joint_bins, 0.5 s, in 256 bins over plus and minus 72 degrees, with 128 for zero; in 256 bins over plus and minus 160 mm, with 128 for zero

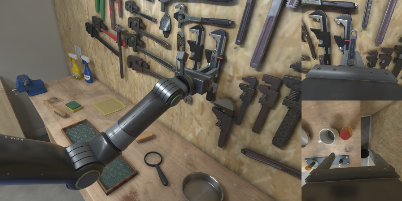R joints 48 11 68 13 -115 8, 642 -235 218, 0 0 -100, 0 -100 0, 110. L joints 43 8 81 -11 -31 -161, 811 217 443, 100 2 6, 2 -100 0, 19. Torso joints 915. Camera 271 -99 669, 57 65 -50, 76 -65 1

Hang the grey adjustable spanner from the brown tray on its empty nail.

128 128 128 128 128 128 255 141 124 106 118 135 135 0 128
